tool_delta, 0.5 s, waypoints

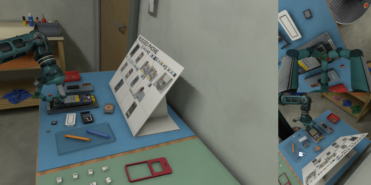R -302 466 694, 3 100 0, -79 3 62, 23, tips 0 -20 137, 17 10 136, -17 10 137. Base. Camera 498, 5 49 87, 100 -9 0

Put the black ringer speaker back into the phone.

R539447492498501512502t500499500i501500500m499500500 B500500500
